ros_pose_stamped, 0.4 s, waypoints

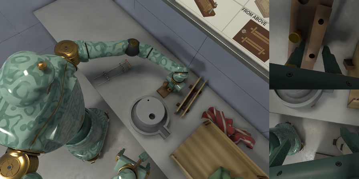R 495 -136 237, 12 40 -91, 96 -29 -1, 110. L 647 323 38, -1 0 -100, 78 -62 -1, 38. Base. Camera 480 -137 982, -6 39 -92, 98 20 2
right_pose: {position: {x: 0.4955, y: -0.1356, z: 0.2371}, orientation: {x: -0.784, y: -0.582, z: -0.170, w: 0.130}}
right_gripper: {position: 0.1100}
left_pose: {position: {x: 0.6473, y: 0.3231, z: 0.0377}, orientation: {x: -0.900, y: -0.436, z: 0.006, w: 0.002}}
left_gripper: {position: 0.0380}
base: {forward: 0.0000, left: 0.0000, turn_left: 0.000}

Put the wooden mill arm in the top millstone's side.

right_pose: {position: {x: 0.4954, y: -0.1356, z: 0.2371}, orientation: {x: -0.784, y: -0.582, z: -0.170, w: 0.130}}
left_pose: {position: {x: 0.6465, y: 0.3237, z: 0.0350}, orientation: {x: -0.900, y: -0.436, z: 0.005, w: 0.002}}
base: {forward: 0.0001, left: 0.0001, turn_left: 0.000}
